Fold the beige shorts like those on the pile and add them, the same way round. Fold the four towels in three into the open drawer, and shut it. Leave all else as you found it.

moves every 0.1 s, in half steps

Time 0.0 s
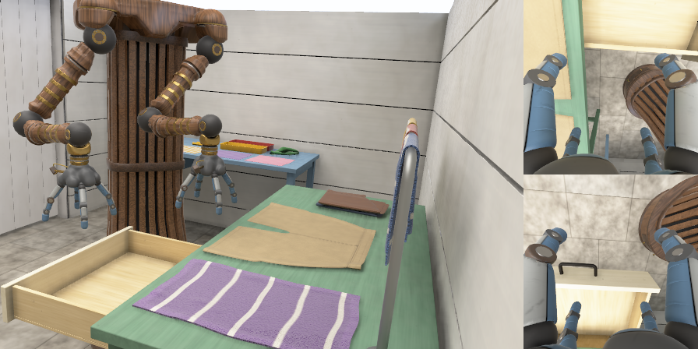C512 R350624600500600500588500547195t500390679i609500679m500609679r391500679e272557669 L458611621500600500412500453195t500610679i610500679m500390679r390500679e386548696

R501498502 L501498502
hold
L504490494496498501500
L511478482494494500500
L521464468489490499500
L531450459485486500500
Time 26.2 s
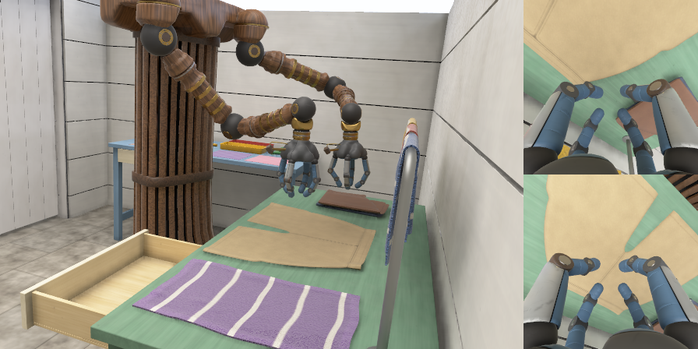C512 R538591602501600499553500585052t500460678i532500678m500532678r468500678e473547681 L596594654508600498407508536049t500537678i531500677m500469677r469500677e589500757

R492526587501496502500t500507498i494500497m500494497r506500497e455512544 L512522477t500489497i489500495m500511495r511500495
R492526585501494502500t500512496i489500494m500488494r512500494e455510542 L512522477500500500500t500499501i502500501m500498501r498500501
R492526585t500498501i505500502m500504502r496500502e456508539 L510522478501500502500t500501501
R492526585502496499500t500497503m500508504r492500504e456506539 L509522476
R492526585502494499500t500494503e457504537 L510522478501502502500m500496501
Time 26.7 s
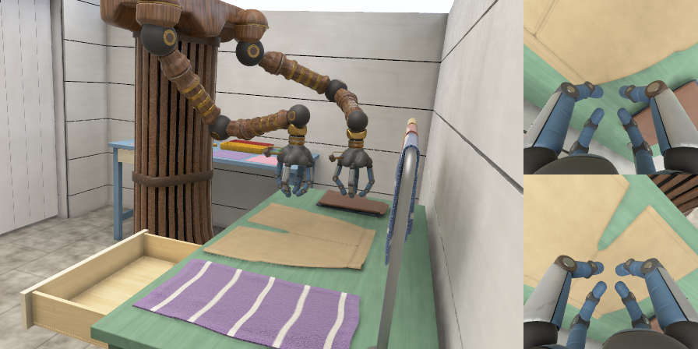C512 R536597624500600499550501587036t500469677i525500675m500525675r475500675e459551693 L600600648506600498407506536047t500534679i532500678m500468678r468500678e590504749

R491526583i506500502 L510522478
R492526580503496501500 L510520480i501500500
R492524580502494499500 L510520478500500500500
R492520568500496500500m500501500r499500500 L509516482
R493512542 L505510488500500500500
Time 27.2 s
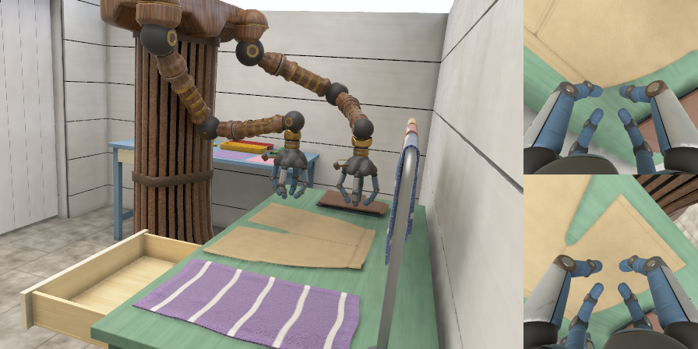C512 R535605647500600499546500589049t500466678i535500679m500534679r466500679e446552701 L603607642504600499407504537049t500535679i535500679m500465679r466500679e589507742

R499504523e489514487 L502504493
R504502518501500497500e481548441 L500504494
R498506520502498499500e469568409 L500504494500500500500
R490510520e475550428 L500504494
R490510522503498501500e486520471 L500502494
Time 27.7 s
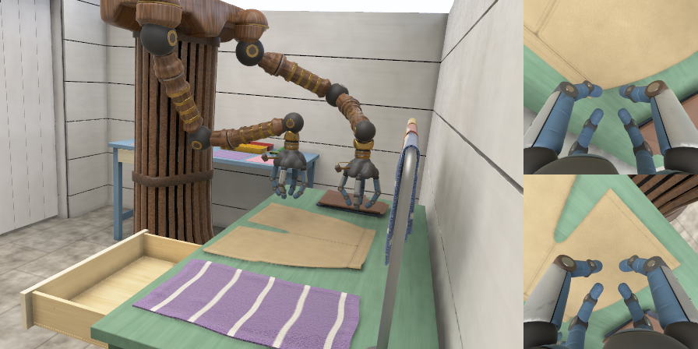C512 R535607653500600499545501589049t500466678i535500679m500535679r465500679e439563688 L604609640504600499407504537049t500535679i535500679m500465679r466500679e589508740

R493510536e488518475 L502506493
R495514556502496499500e480526456 L507512489499500503500
R494522565e478528450 L507518483
R492522566502496499500e483520461 L507518481501502502500
R491520564502496499500e489514472 L507516481
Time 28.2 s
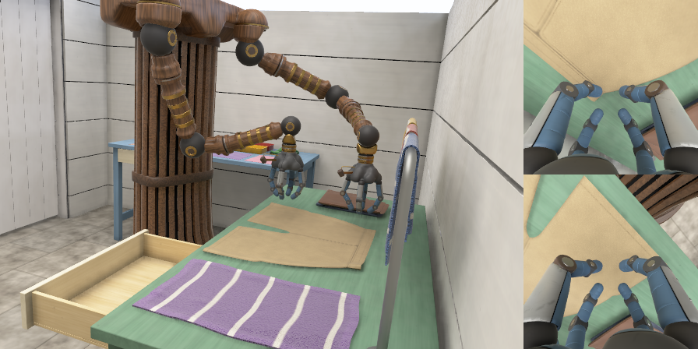C512 R533612668500600499542501591049t500466678i535500679m500535679r465500679e433569678 L606613637502600499407502537049t500535679i535500679m500465679r466500679e589510735

R493518563502496499500e494512475 L507514483
R494518561502496499500e500510473 L506514486500500500500
R493518557e503508476 L506514487
R494516552502498499500e505504482 L506514487501500502500
R494514548502496499500e506502487 L504512486
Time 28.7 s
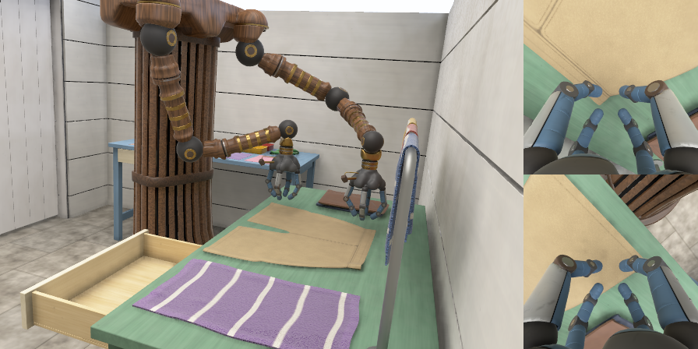C512 R532617684500600499540501592049t500466678i535500679m500535679r465500679e432572671 L609618633501600500407501538049t500535679i535500679m500465679r466500679e588512729

R495514544e505500490 L504510486e499500477
R495514542502498499500e506500492 L505510490e503492476
R495508531e507500496 L504506492e502492480
R496502514
L497496499500500500500
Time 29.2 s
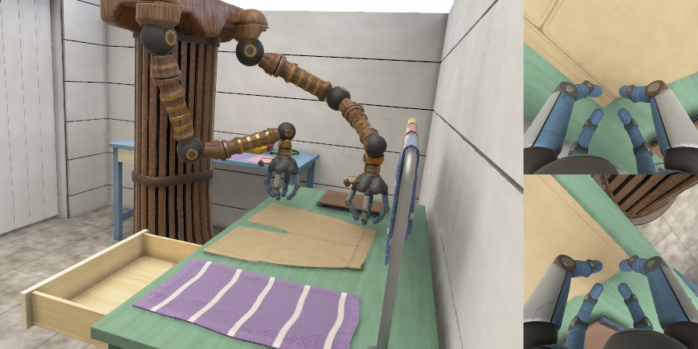C512 R532620693500600500538500592049t500466678i535500679m500535679r465500679e432572669 L610620630500600500407500538049t500535679i535500679m500465679r466500679e588511725

hold
L496498499
hold
hold
R497498497
hold
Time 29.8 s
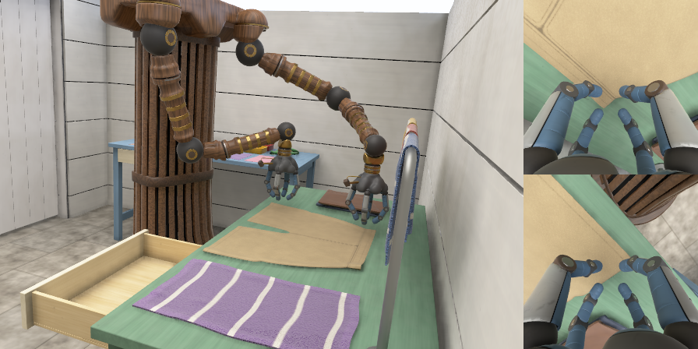C512 R532620693500600500538500592049t500466678i535500679m500535679r465500679e432573669 L610620630500600500407500538049t500535679i535500679m500465679r466500679e588511725

hold
hold
R497506499 L498502501
R497512499e504502492 L496510501
R497516499e505502488 L496514501
R496516499e505502488 L496516499
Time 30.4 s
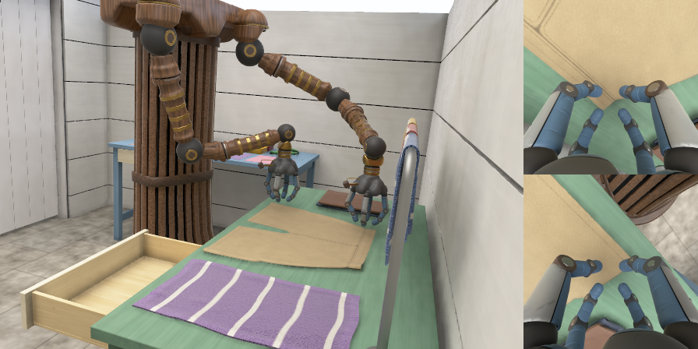C512 R532623693500600500538500592049t500466678i535500679m500535679r465500679e432573667 L610622630500600500407500538049t500535679i535500679m500465679r466500679e588512724

R496518501e503502489 L496518501
R498520501e503502491 L496520501
R498520501e503502491 L496518501
R497518499e503502491 L496518501
R497516499e503500491 L496516501
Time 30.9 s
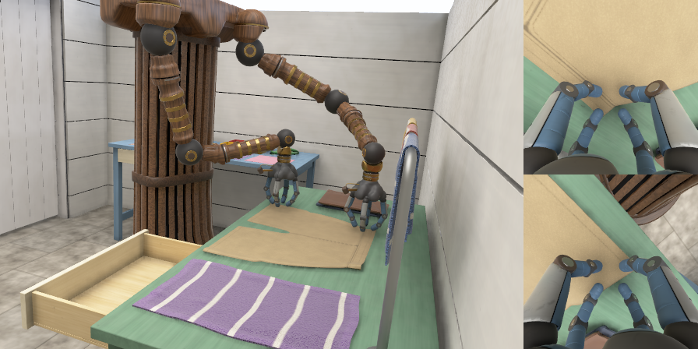C512 R532628693500600500538500592049t500466678i535500679m500535679r465500679e432574664 L610628630500600500407500538049t500535679i535500679m500465679r466500679e587515723

R498512501e504500492 L496512499
R496506501
hold
R497500499
hold
L498500501
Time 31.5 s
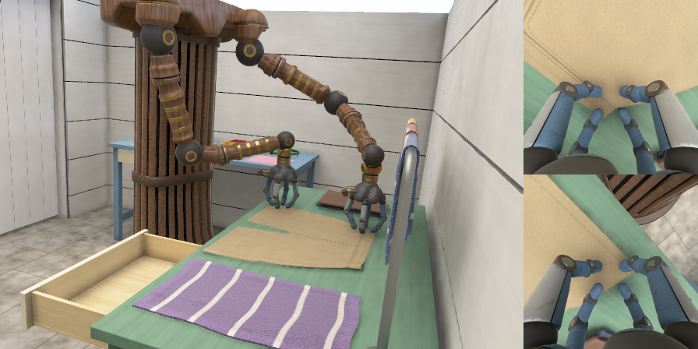C512 R532630693500600500538500592049t500466678i534500679m500535679r465500679e432574663 L610630630500600500407500538049t500535679i534500679m500466679r466500679e586516723

R497502499 L498502501
R497504499i501500500 L498504501
Lm500499501
R498504501t500499501
hold
Li501500501
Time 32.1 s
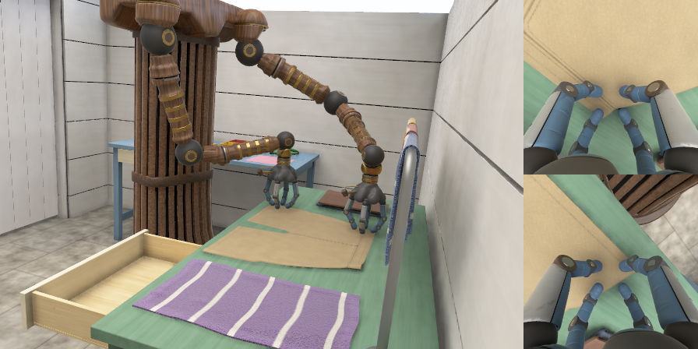C512 R532630693500600500538500592049t500466679i535500678m500535679r465500679e432574663 L610630630500600500407501538049t500535679i534500679m500466679r466500679e586516723

Rt500502500i499500500m500498500r503500500 Lt500498501i498500501m501501501r502500500
Rt500503499i496500499m500494498r505500498 Lt500497499i495500499m500505499r506500498
Rt500509496i487500495m500486494r514500494 Lt500491496i487500494m500513494r514500494
Rt500514493i480500491m500479490r521500490 Lt500486494i480500491m500520491r520500491
Rt500511495i485500493m500485493r516500493 Lt500490496i486500494m500513495r513500495
Rt500505499i493500498m500494498r507500498 Lt500495499i495500499m500504499r505500499
